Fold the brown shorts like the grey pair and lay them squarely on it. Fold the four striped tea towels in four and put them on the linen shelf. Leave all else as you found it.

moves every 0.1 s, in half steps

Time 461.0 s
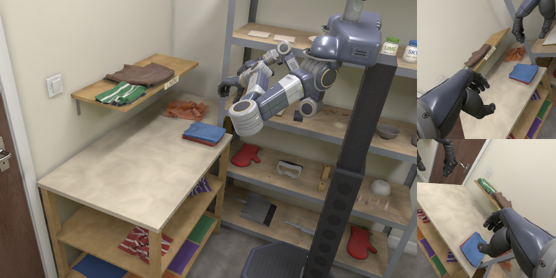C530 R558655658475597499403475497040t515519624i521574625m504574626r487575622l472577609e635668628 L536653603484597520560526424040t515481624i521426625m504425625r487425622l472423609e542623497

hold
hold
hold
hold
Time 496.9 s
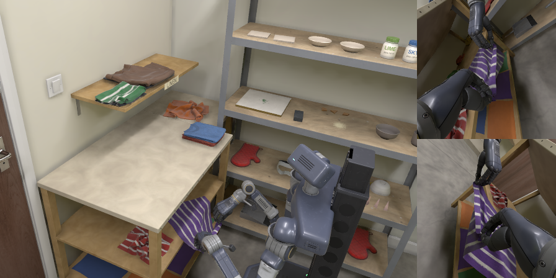C530 R539830600473596507423483438000t515540622i521555625m504555624r487551622l472553609e625835596 L518830551478596515500515401000t514459624i520447626m504447625r487452622l472451609e564818460

hold
hold
hold
R502498499
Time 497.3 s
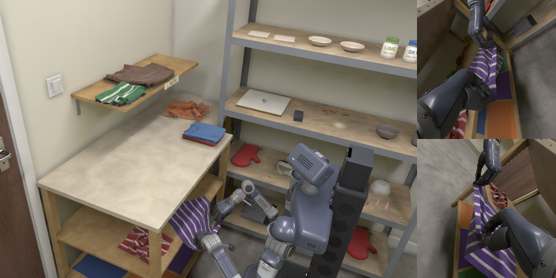C530 R539830600473596507423483438000t515540622i521555625m504555624r487551622l472553609e625835596 L518830551478596515500515401000t514459624i520447626m504447625r487452622l472451609e564818460

hold
hold
hold
hold
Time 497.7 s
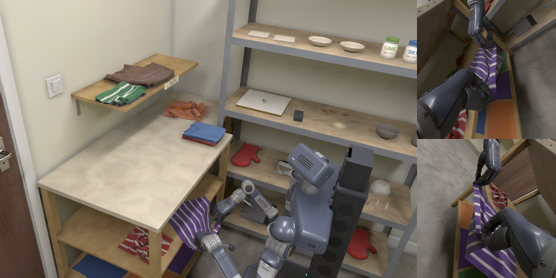C530 R539830600473596507423483438000t515540622i521555625m504555624r487551622l472553609e625835596 L518830551478596515500515401000t514459624i520447626m504447625r487452622l472451609e564818460

hold
hold
hold
hold
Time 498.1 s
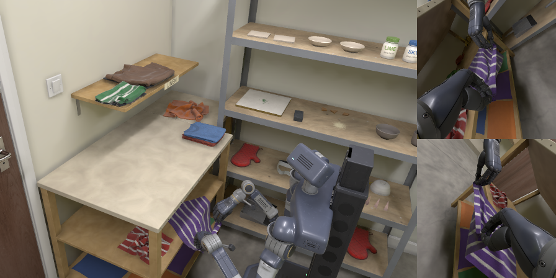C530 R539830600473596507423483438000t515540622i521555625m504555624r487551622l472553609e625835596 L518830551478596515500515401000t514459624i520447626m504447625r487452622l472451609e564818460

hold
hold
hold
hold
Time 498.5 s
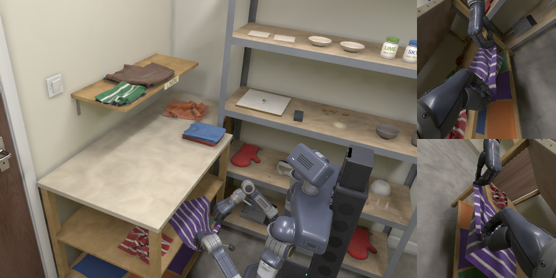C530 R539830600473596507423483438000t515540622i521555625m504555624r487551622l472553609e625835596 L518830551478596515500515401000t514459624i520447626m504447625r487452622l472451609e564818460

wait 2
R502498499
R502494499 L502494499
R500488500e500488500 L502486499e500488500
R500480500e502478499 L500480500e500480500
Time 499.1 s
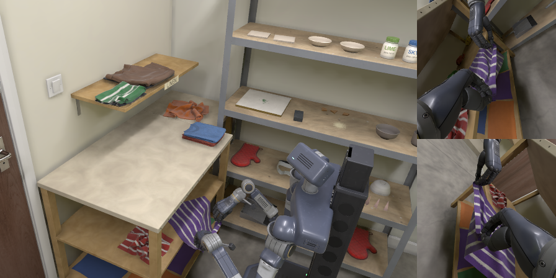C530 R539828600473596507423483438000t515540622i521555625m504555624r487551622l472553609e624834596 L518828551478596515500515401000t514459624i520447626m504447625r487452622l472451609e564816460

R502476499e502474499 L500476500e502474501
R502470499e502470499 L502470501e500470500
R502464501e500464500 L502464501e500464500
R502458501e498460501 L502458499e498460501
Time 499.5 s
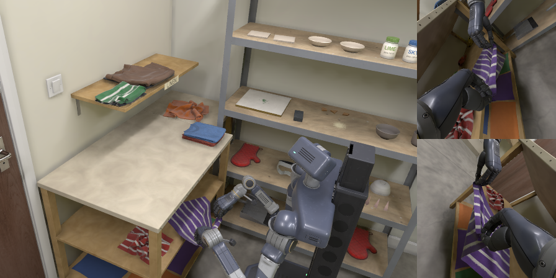C530 R539821600473596507423483438000t515540622i521555625m504555624r487551622l472553609e625827596 L518821551478596515500515401000t514459624i520447626m504447625r487452622l472451609e564810460

R502452499e494460502 L502452499e496458499
R500448500e490458503 L500448500e492456500
R500454500e494458502 L500452500e496456499
R502458499e498458501 L502456499e498458501
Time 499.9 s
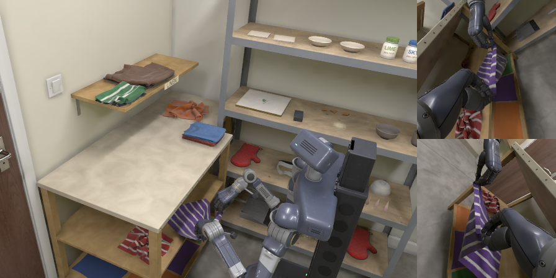C530 R539810600473596507423483438000t515540622i521555625m504555624r487551622l472553609e623818597 L518810551478596515500515401000t514459624i520447626m504447625r487452622l472451609e563800460

R502460499e500460500 L502460499e500460500
R502460499e500460500 L502460499e500460500
R500458500e500460500 L502460499e500460500
R502458501e498460501 L502458501e500460500
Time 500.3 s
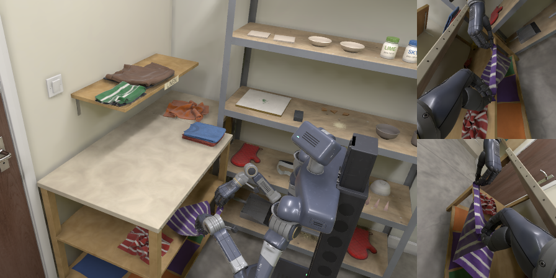C530 R539801600473596507423483438000t515540622i521555625m504555624r487551622l472553609e623809597 L518801551478596515500515401000t514459624i520447626m504447625r487452622l472451609e563791460

R502460501e500460500 L502460501e501462502
R502462499e502460499 L500462500e501462502
R502460499e500460500 L500460500e500460500
R500460500e500460500 L502458499e500460500
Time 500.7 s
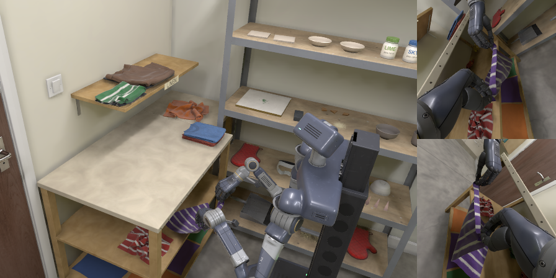C530 R539793600473596507423483438000t515540622i521555625m504555624r487551622l472553609e623800597 L518793551478596515500515401000t514459624i520447626m504447625r487452622l472451609e563782460

R500460500e500460500 L502460499e500460500
R502458501e498460501 L502458499e498460501
R502458501e498460501 L502458499e498460501
R502460499e500460500 L502458501e498460501
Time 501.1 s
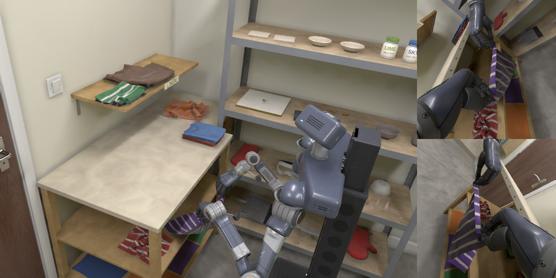C530 R539784600473596507423483438000t515540622i521555625m504555624r487551622l472553609e623791597 L518784551478596515500515401000t514459624i520447626m504447625r487452622l472451609e563773460

R502460499e500460500 L502460501e500460500
R502460499e500460500 L502460499e500460500
R502460499e500460500 L502460499e500460500
R502462499e500460500 L502460499e501460502
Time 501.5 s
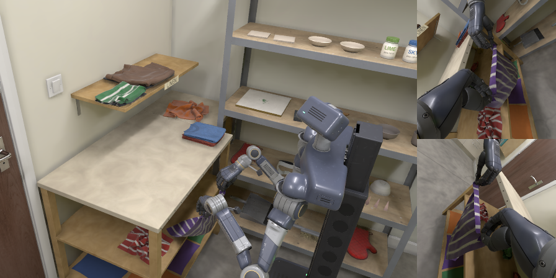C530 R539775600473596507423483438000t515540622i521555625m504555624r487551622l472553609e623782597 L518775551478596515500515401000t514459624i520447626m504447625r487452622l472451609e563764460

R502458501e498460501 L500458500e498460501
R502458501e498460501 L500458500e498460501
R500460500e500460500 L502460501e500460500
R500458500e498460501 L502458501e500460500
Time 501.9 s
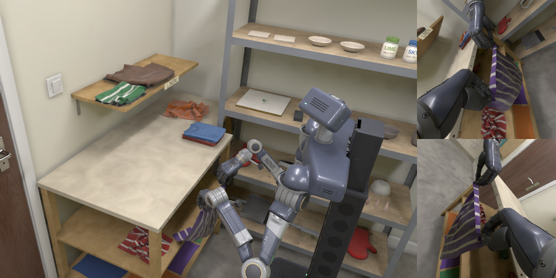C530 R539766600473596507423483438000t515540622i521555625m504555624r487551622l472553609e623773597 L518766551478596515500515401000t514459624i520447626m504447625r487452622l472451609e563756460

R502458499e500460500 L502460499e500460500
R502458501e500460500 L502458499e500460500
R502462499e502460499 L502460499e500460500
R502460499e500460500 L502460501e500460500
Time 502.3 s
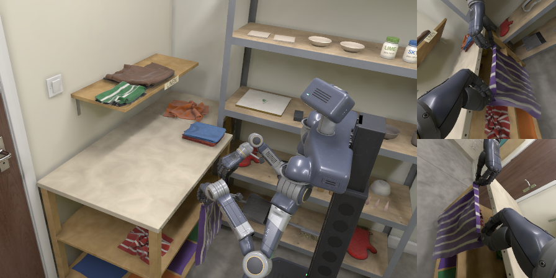C530 R539757600473596507423483438000t515540622i521555625m504555624r487551622l472553609e623764597 L518757551478596515500515401000t514459624i520447626m504447625r487452622l472451609e563747460

R502460499e500460500 L502460499e500460500
R502460501e500460500 L502460499e500460500
R502458501e498460501 L502458499e498460501
R502456501e498460499 L502456501e498460501
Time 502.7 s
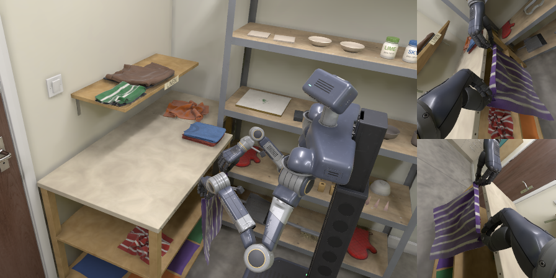C530 R539748600473596507423483438000t515540622i521555625m504555624r487551622l472553609e623755597 L518748551478596515500515401000t514459624i520447626m504447625r487452622l472451609e563738460

R502458499e500460500 L502458501e498460501
R502462499e502460499 L502462499e500460500
R502460501e500460500 L502460499e500460500
R502458499e498460501 L502458499e498460501
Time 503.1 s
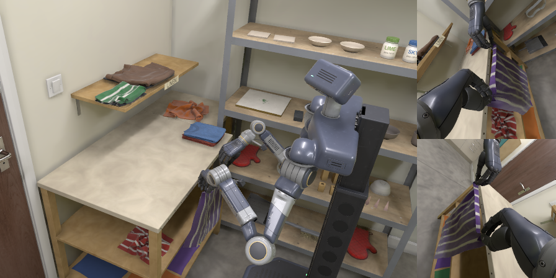C530 R539739600473596507423483438000t515540622i521555625m504555624r487551622l472553609e623746597 L518739551478596515500515401000t514459624i520447626m504447625r487452622l472451609e563729460

R502460499e498460501 L502458501e498460501
R502464499e502460499 L502462499e502462501
R502470501e508460498 L502470499e507464502
R502476501e508468498 L502476499e506470500
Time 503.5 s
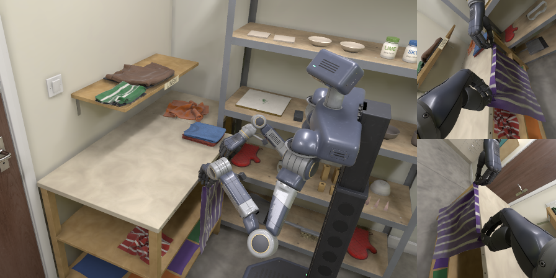C530 R539732600473596507423483438000t515540622i521555625m504555624r487551622l472553609e624738596 L518732551478596515499515401000t514459624i520447626m504447625r487452622l472451609e564720460

R502482499e502480499 L502482501e502480499
R502488499e498490501 L502488499e498490501
hold
hold
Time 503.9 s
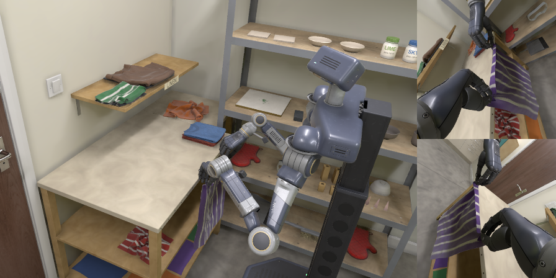C530 R539730600473596507423483438000t515540622i521555625m504555624r487551622l472553609e625735596 L518730551478596515500515401000t514459624i520447626m504447625r487452622l472451609e564718460

L502498501
R502494499 L502496501
R502490499e498490501 L502490499e498490501
R502482501e500480500 L502480499e500480500
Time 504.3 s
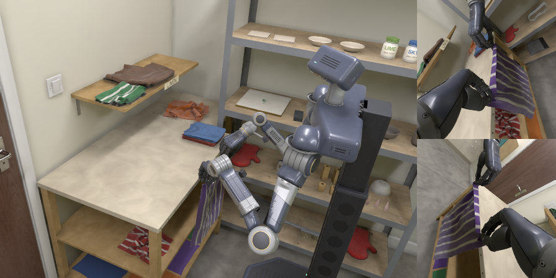C530 R539729600473596507423483438000t515540622i521555625m504555624r487551622l472553609e625734596 L518729551478596515500515401000t514459624i520447626m504447625r487452622l472451609e564717460

R502472501e500472500 L502472499e500472500
R502464499e500466500 L502466501e500466500
R502456499e498460501 L502458501e498458501
R502450501e494456502 L502450499e494454500
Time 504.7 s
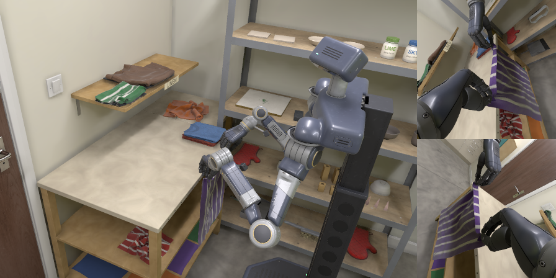C530 R539720600473596507423483438000t515540622i521555625m504555624r487551622l472553609e624726596 L518721551478596515500515401000t514459624i520447626m504447625r487452622l472451609e564709460

R502448501e490458503 L502444499e492454500
R502454499e494460502 L502452501e494458500
R502458499e498460501 L502458501e498460501
R504458499e500460500 L502460499e500460500
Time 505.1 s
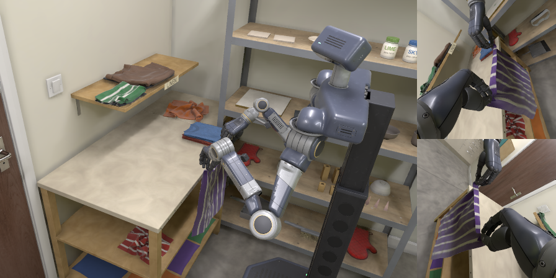C530 R539710600473596507423483438000t515540622i521555625m504555624r487551622l472553609e623717597 L518710551478596515500515401000t514459624i520447626m504447625r487452622l472451609e563700460

R504458501e498460501 L504458499e500460500
R502460501e500460500 L504460499e500460500
R502458499e498458501 L502458499e498458501
R502460499e500460500 L502460501e500460500
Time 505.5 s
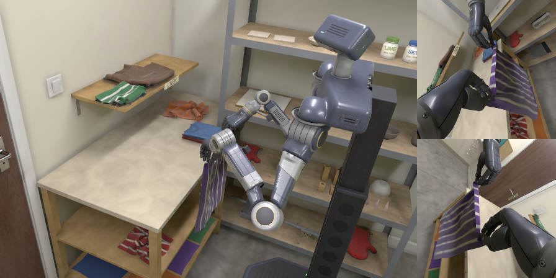C530 R539701600473596507423483438000t515540622i521555625m504555624r487551622l472553609e623708597 L518701551478596515500515401000t514459624i520447626m504447625r487452622l472451609e563691460

R502458499e498460499 L502458501e498460501
R502460501e499460498 L502458499e498460501
R502458501e498460501 L502458499e498458501
R502460499e500460500 L502460499e500460500
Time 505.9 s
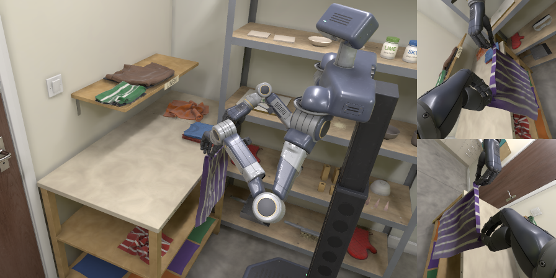C530 R539692600473596507423483438000t515540622i521555625m504555624r487551622l472553609e623699597 L518692551478596515500515401000t514459624i520447626m504447625r487452622l472451609e563682460

R502458499e498460501 L502458501e498460501
R502460501e500460500 L504460501e500460500
R502460501e500460500 L504460499e500460500
R504460501e500460500 L502458499e498460501
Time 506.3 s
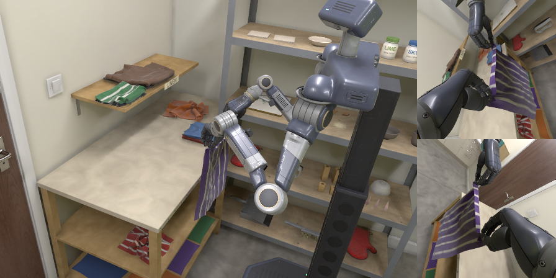C530 R539683600473596507423483438000t515540622i521555625m504555624r487551622l472553609e623690597 L518683551478596515500515401000t514459624i520447626m504447625r487452622l472451609e563673460

R504460499e500460500 L502458501e498460501
R502458499e498460501 L502458501e498458501
R502458499e498460501 L502458499e498460501
R502460501e498460501 L502460499e500460500
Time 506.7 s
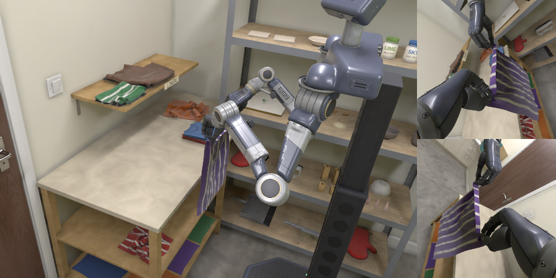C530 R539674600473596507423483438000t515540622i521555625m504555624r487551622l472553609e623681597 L518674551478596515500515401000t514459624i520447626m504447625r487452622l472451609e563664460

R502460501e500460500 L504462501e500460500
R502460501e500460500 L504460501e500460500
R504462499e502460499 L502460499e501462502
R504468499e508460498 L502468499e505464503
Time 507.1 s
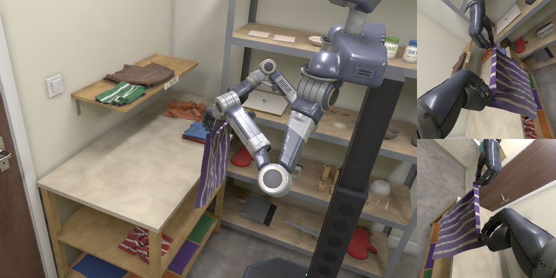C530 R539666600473596507423483438000t515540622i521555625m504555624r487551622l472553609e624673596 L518666551478596515500515401000t514459624i520447626m504447625r487452622l472451609e563655460

R502478501e508468498 L502478499e506472500
R502488501e502484499 L504486501e502484499
hold
R502496499
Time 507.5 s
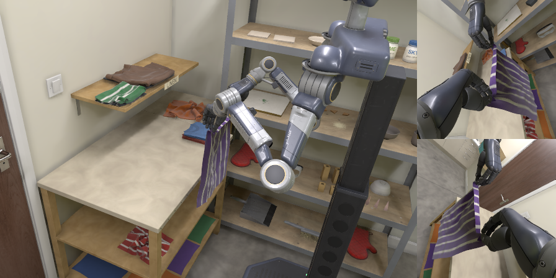C530 R539664600473596507423483438000t515540622i521555625m504555624r487551622l472553609e625668596 L518664551478596515500515401000t514459624i520447626m504447625r487452622l472451609e564651460

L500498500
L502498499
hold
hold
hold
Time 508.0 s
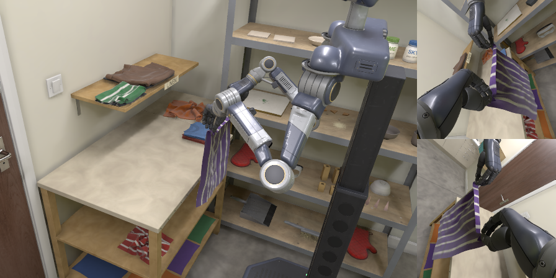C530 R539664600473596507423483438000t515540622i521555625m504555624r487551622l472553609e625668596 L518664551478596515500515401000t514459624i520447626m504447625r487452622l472451609e564651460

hold
hold
hold
hold
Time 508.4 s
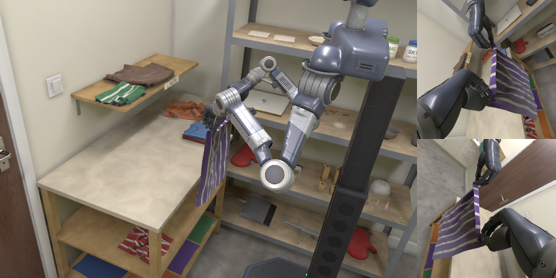C530 R539664600473596507423483438000t515540622i521555625m504555624r487551622l472553609e625668596 L518664551478596515500515401000t514459624i520447626m504447625r487452622l472451609e564651460

hold
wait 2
R503504489499500498500 L501504489499500498500
R502508477499498496500 L502512477497498497500
R501512463498498494500 L503520464497498495500
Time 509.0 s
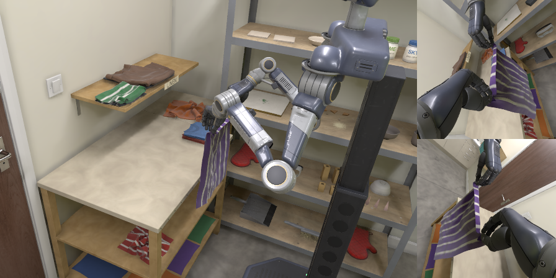C530 R539665598475597506423484438000t515540622i521555625m504555624r487551622l472553609e625668596 L518665549479597514500514401000t514459624i520447626m504447625r487452622l472451609e566652459

R502516452498498492500 L502524454496498491500
R502518446497498490500 L501528450496496491500
R501518450499498490500 L502526452496496491500
R500514461498498492500 L502522460496498493500
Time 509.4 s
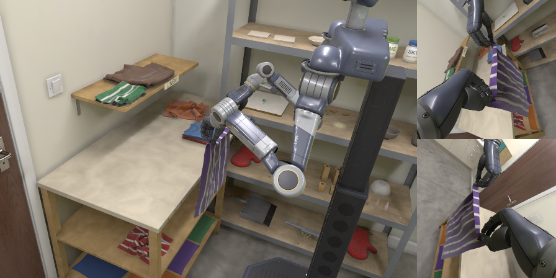C530 R539669587482598505423489437000t515540622i521555625m504555624r487551622l472553609e626668596 L518671538485598510504511401000t514459624i520447626m504447625r487452622l472451609e573652456

R501510473498498494500 L501514473497498495500
R503504487 L503506487
hold
hold
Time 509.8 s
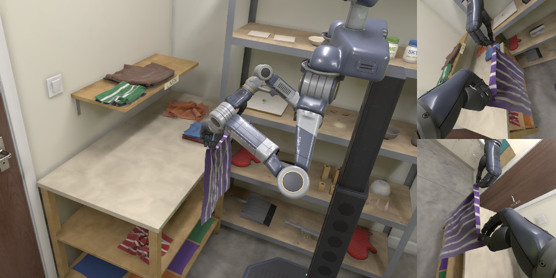C530 R539670583484599504424491436000t515540622i521555625m504555624r487551622l472553609e625668596 L518674534488599509505510401000t514459624i520447626m504447625r487452622l472451609e575652456

R502498501
hold
hold
B502500500
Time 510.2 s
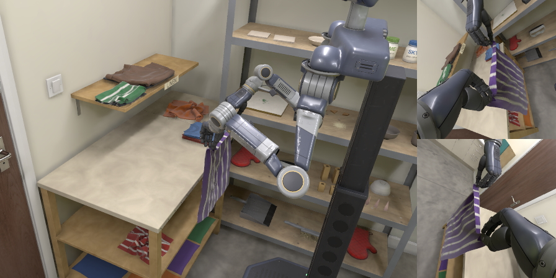C530 R539670583484599504424490436000t515540622i521555625m504555624r487551622l472553609e625668596 L518674534488599509505509401000t514459624i520447626m504447625r487452622l472451609e575652456

B509500500
L502500501 B519501500
B529501499
B537501499
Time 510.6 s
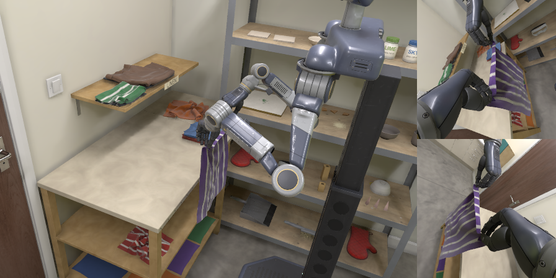C530 R533670585484599504424490436000t515540622i521555625m504555624r487551622l472553609e618668598 L512673537487599509505510401000t514459624i520447626m504447625r487452622l472451609e568652458

B544501499
B550502499
B553502499
B553502500
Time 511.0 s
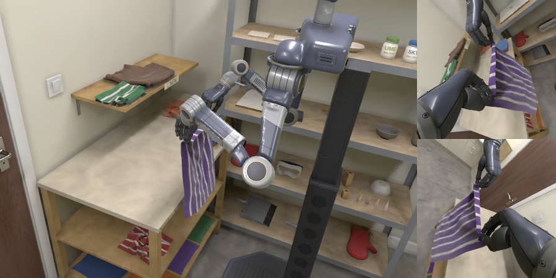C530 R512670594484599504423490437000t515540622i521555625m504555624r487551622l472553609e598668606 L491674545488599509504509401000t514459624i520447626m504447625r487452622l472451609e548652466

B550502500
B547502499
B542502499
B535501499
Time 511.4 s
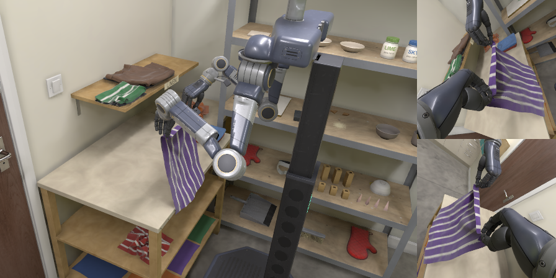C530 R492671601484599504423491437000t515540622i521555625m504555624r487551622l472553609e579668614 L471674553488599509504509401000t514459624i520447626m504447625r487452622l472451609e528652474

B526501499
B516500500
B507500500
hold
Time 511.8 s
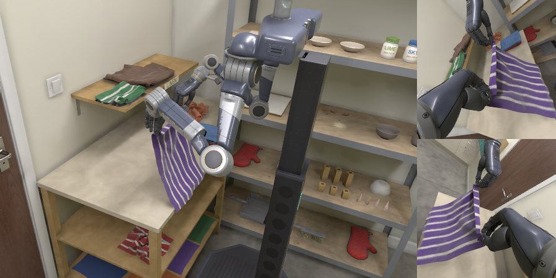C530 R484671604485599504423491437000t515540622i521555625m504555624r487551622l472553609e572668617 L463674556488599509504509401000t514459624i520447626m504447625r487452622l472451609e521653477

hold
hold
hold
hold
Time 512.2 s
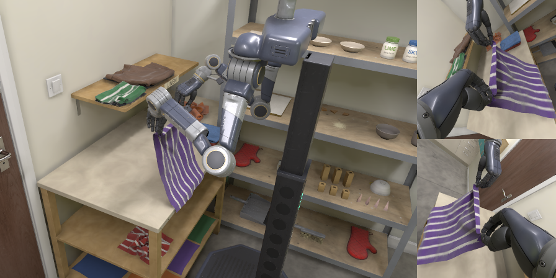C530 R485670604484599504423490437000t515540622i521555625m504555624r487551622l472553609e571668616 L464674556487599509504510401000t514459624i520447626m504447625r487452622l472451609e521652477

R501500502
hold
hold
hold
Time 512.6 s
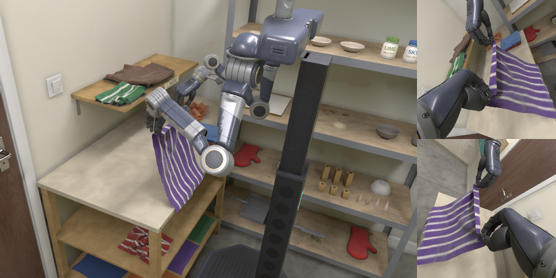C530 R485670604484599504423490437000t515540622i521555625m504555624r487551622l472553609e572668617 L463674556488599509504509401000t514459624i520447626m504447625r487452622l472451609e520652477

hold
hold
hold
hold
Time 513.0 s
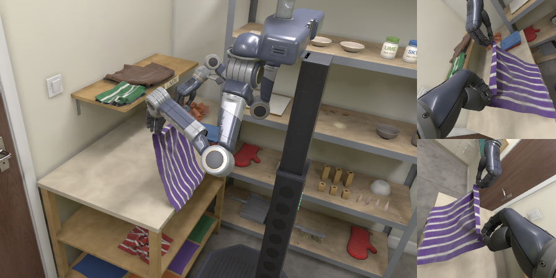C530 R485670604484599504423490437000t515540622i521555625m504555624r487551622l472553609e571668617 L464674556488599509504509401000t514459624i520447626m504447625r487452622l472451609e520652477

hold
hold
R495500505 L497498505
R484502510 L486500510
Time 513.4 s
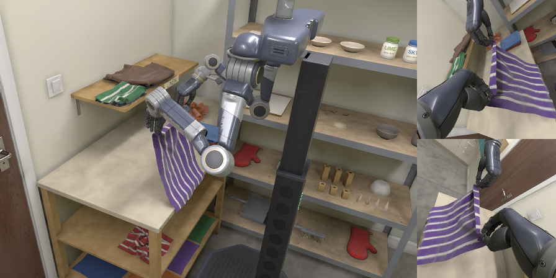C530 R484670604484599504423490437000t515540622i521555625m504555624r487551622l472553609e571668617 L463674556488599509504509401000t514459624i520447626m504447625r487452622l472451609e520652477

R471502516501500502500 L473502515501500502500
R463504518 L463502518
R462504520501500502500 L462502520501498504500
R464502520501498504500 L464502520
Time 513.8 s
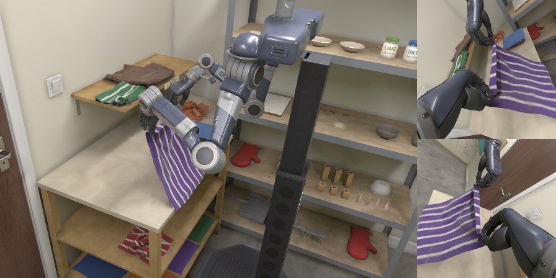C530 R476672608483599505423490437000t515540622i521555625m504555624r487551622l472553609e565667617 L455674560486599509504510401000t514459624i520447626m504447625r487452622l472451609e513651479

R466502519 L465502517
R466502519 L465502517501500502500
R471502516501500502500 L473502515501500504500
R480502511 L480500511
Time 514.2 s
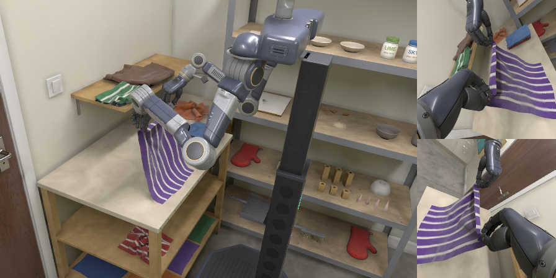C530 R468672612482598505424489436000t515540622i521555625m504555624r487551622l472553609e558666618 L447675564485598510504510401000t514459624i520447626m504447625r487452622l472451609e506649481

R493500506 L491500506
R501498504501500502500
R504498501
hold
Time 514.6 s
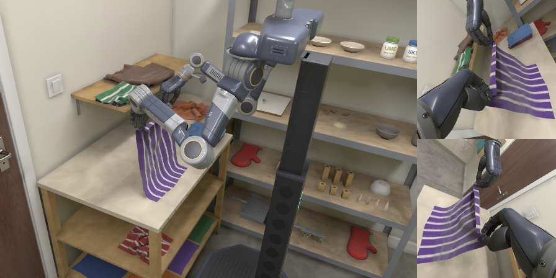C530 R467672613481598505424489436000t515540622i521555625m504555624r487551622l472553609e558666618 L446675564484598510504511401000t514459624i520447626m504447625r487452622l472451609e505649482

L504498501
hold
hold
hold
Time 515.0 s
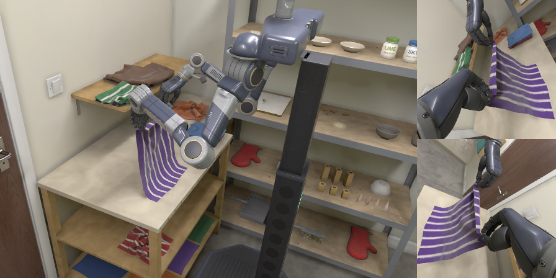C530 R467673613481598505424489436000t515540622i521555625m504555624r487551622l472553609e558666618 L446675564484598510504511401000t514459624i520447626m504447625r487452622l472451609e505649482

hold
hold
hold
hold
